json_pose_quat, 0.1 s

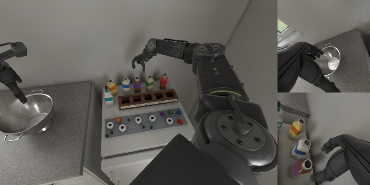R 602 -490 212, 0 0 -100, 97 26 0, 59, tips 13 3 105, 20 72 105, 5 76 105, -8 33 56, -18 33 50. L 510 32 448, 0 0 -100, -100 0 0, 81, tips 13 10 103, 18 -89 104, 3 -90 105, -11 -90 102, -24 -88 86. Base. Head -42 47. Camera 113 -55 692, 51 -45 -73, -67 -75 0
{"right": {"position": [0.602, -0.490, 0.212], "rotation": [0.002, -0.608, -0.794, -0.001], "gripper": 0.059, "thumb": [0.013, 0.003, 0.105], "index": [0.020, 0.072, 0.105], "middle": [0.005, 0.076, 0.105], "ring": [-0.008, 0.033, 0.056], "little": [-0.018, 0.033, 0.050]}, "left": {"position": [0.510, 0.032, 0.448], "rotation": [0.000, 0.708, -0.707, -0.001], "gripper": 0.081, "thumb": [0.013, 0.010, 0.103], "index": [0.018, -0.089, 0.104], "middle": [0.003, -0.090, 0.105], "ring": [-0.011, -0.090, 0.102], "little": [-0.024, -0.088, 0.086]}, "base": [0.000, 0.000, 0.000], "head": [-0.728, 0.819]}

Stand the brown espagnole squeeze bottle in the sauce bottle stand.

{"right": {"position": [0.612, -0.489, 0.164], "rotation": [0.003, -0.590, -0.807, -0.002], "gripper": 0.048, "thumb": [0.013, 0.008, 0.105], "index": [0.020, 0.068, 0.105], "middle": [0.005, 0.071, 0.105]}, "left": {"position": [0.510, 0.031, 0.447], "rotation": [0.001, 0.708, -0.707, -0.002]}, "head": [-0.726, 0.818]}
